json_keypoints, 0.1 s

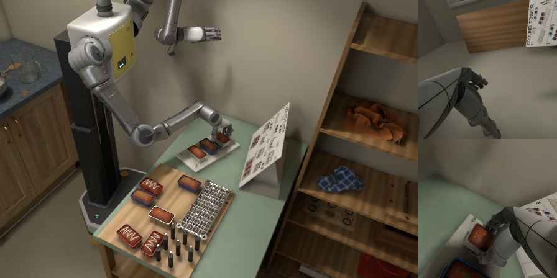R 601 67 59, 0 -1 -100, 53 85 -1, 50, tips 13 17 134, 25 83 135, 6 83 136, -11 84 132. L 456 232 515, 31 88 -37, -92 18 -35, 104, tips 9 10 133, 25 -112 135, 6 -113 135, -11 -113 131. Camera 836 -1297 1245, -16 74 -66, 96 27 7
{"right": {"points": [601.6, 67.7, 178.5, 583.0, 37.0, 58.8, 619.6, 96.3, 58.2], "thumb": [13.1, 17.3, 133.9], "index": [24.9, 83.0, 135.4], "middle": [6.5, 83.3, 135.6], "ring": [-11.4, 83.9, 131.7]}, "left": {"points": [419.1, 126.5, 559.2, 399.6, 242.6, 493.0, 513.2, 220.8, 536.9], "thumb": [8.8, 9.9, 133.1], "index": [24.9, -112.5, 134.8], "middle": [6.5, -112.5, 135.3], "ring": [-11.4, -113.3, 131.3]}}

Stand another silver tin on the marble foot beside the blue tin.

{"right": {"points": [601.3, 67.4, 171.2, 586.9, 43.1, 51.4, 615.8, 89.8, 51.1], "thumb": [12.1, 28.8, 132.4], "index": [24.6, 76.9, 134.4], "middle": [6.5, 80.4, 134.6], "ring": [-11.3, 81.7, 131.7]}, "left": {"points": [419.0, 126.6, 559.1, 399.5, 242.7, 493.0, 513.0, 220.8, 536.9]}}
